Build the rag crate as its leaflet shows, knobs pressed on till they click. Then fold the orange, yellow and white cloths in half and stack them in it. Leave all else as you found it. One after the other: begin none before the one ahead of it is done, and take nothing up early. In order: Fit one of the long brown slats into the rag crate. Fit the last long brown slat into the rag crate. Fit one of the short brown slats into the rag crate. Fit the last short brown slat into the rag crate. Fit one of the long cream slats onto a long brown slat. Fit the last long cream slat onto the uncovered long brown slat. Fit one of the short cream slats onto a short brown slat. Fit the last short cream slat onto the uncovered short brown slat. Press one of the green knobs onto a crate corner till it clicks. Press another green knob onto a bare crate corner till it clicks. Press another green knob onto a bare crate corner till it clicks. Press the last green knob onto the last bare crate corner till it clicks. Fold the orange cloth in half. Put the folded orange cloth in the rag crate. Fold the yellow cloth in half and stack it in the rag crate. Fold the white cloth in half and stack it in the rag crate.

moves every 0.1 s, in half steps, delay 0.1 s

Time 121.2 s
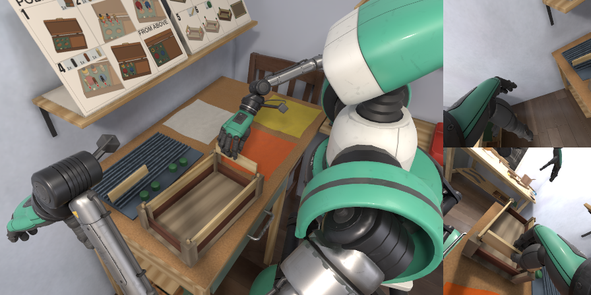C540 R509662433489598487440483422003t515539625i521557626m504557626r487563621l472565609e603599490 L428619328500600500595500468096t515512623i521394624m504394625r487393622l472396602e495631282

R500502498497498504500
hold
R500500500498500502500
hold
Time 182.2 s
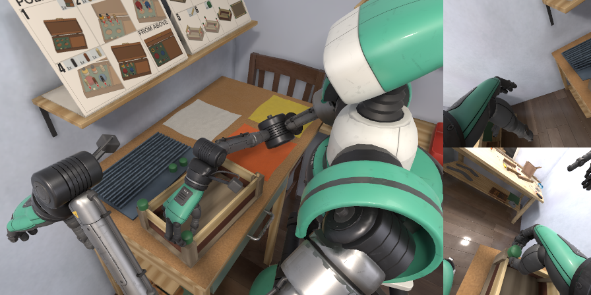C540 R477664359501600493430496429020t515530624i524566625m506564625r490543556l478542551e541647443 L428619328500600500595500468096t515512623i521394624m504394625r487393622l472396602e495630282

R502502500502500502500
R502502500
R502504500502500500500t502520494
R500504500
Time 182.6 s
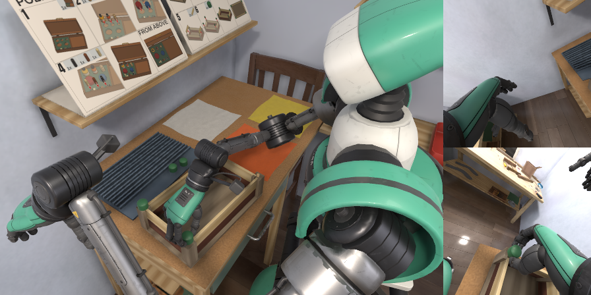C540 R477665359500600495430496429020t515530624i524566625m506564625r490543556l478542551e541647443 L428619328500600500595500468096t515512623i521394624m504394625r487393622l472396602e495630282

R500506500t503520493
R500506500
R502506500
R500506500
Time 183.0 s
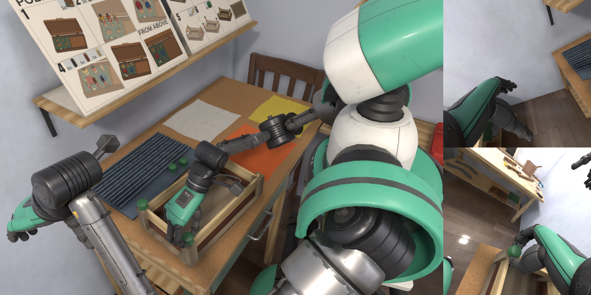C540 R477666359500600495430497429020t516530624i524566625m506564625r490543556l478542551e542647443 L428619328500600500595500468096t515512623i521394624m504394625r487393622l472396602e495630282

R500506500
R500506500
R502506500
R502506500
